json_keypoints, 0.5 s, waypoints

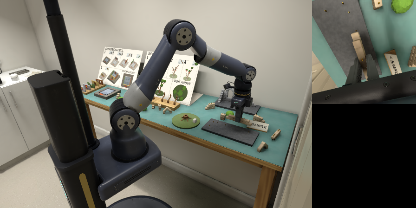R 531 -216 71, 0 0 -100, 98 18 0, 13. Base. Camera -256 -647 598, 53 72 -46, 78 -62 -7
{"arm": {"points": [530.9, -216.0, 191.3, 514.3, -218.8, 71.3, 547.2, -212.9, 71.3]}, "base": [0.0, 0.0, 0.000]}

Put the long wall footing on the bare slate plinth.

{"arm": {"points": [534.9, -228.1, 168.4, 524.4, -230.4, 48.4, 543.9, -225.9, 48.3]}}
